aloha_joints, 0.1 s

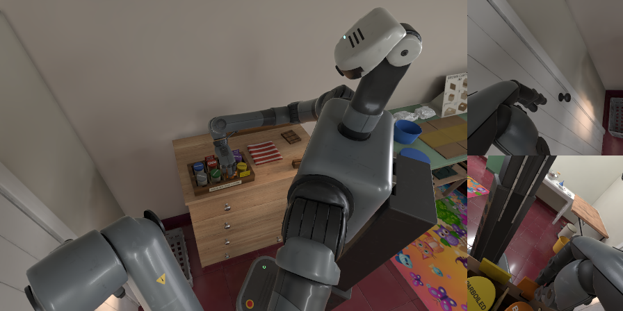R joints 28 43 -41 100 92 -95 -88, 418 -142 104, -9 1 -100, -70 71 7, 0, tips 17 38 123, 24 53 126, 6 54 124, -14 43 56. L joints -11 60 49 133 76 -101 17, 397 457 457, 0 0 -100, -100 0 0, 96, tips 17 13 122, 29 -106 123, 6 -107 125, -18 -107 121. Torso joints 926. Base. Camera 116 473 920, 30 -63 -72, -89 -45 2
[-0.187, 1.055, 0.852, 2.317, 1.325, -1.759, 0.296, 1.00, 0.017, 0.013, 0.122, 0.029, -0.106, 0.123, 0.006, -0.107, 0.125, -0.018, -0.107, 0.121, 0.491, 0.753, -0.714, 1.738, 1.603, -1.649, -1.530, 0.00, 0.017, 0.038, 0.123, 0.024, 0.053, 0.126, 0.006, 0.054, 0.124, -0.014, 0.043, 0.056, 0.926, 0.000, 0.000, 0.000]

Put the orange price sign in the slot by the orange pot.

[-0.187, 1.054, 0.853, 2.317, 1.325, -1.760, 0.296, 1.00, 0.017, 0.013, 0.122, 0.029, -0.106, 0.123, 0.006, -0.107, 0.125, -0.018, -0.107, 0.121, 0.489, 0.748, -0.717, 1.731, 1.600, -1.646, -1.523, 0.00, 0.020, 0.054, 0.118, 0.023, 0.043, 0.122, 0.006, 0.049, 0.121, -0.014, 0.043, 0.056, 0.926, 0.000, 0.000, 0.000]
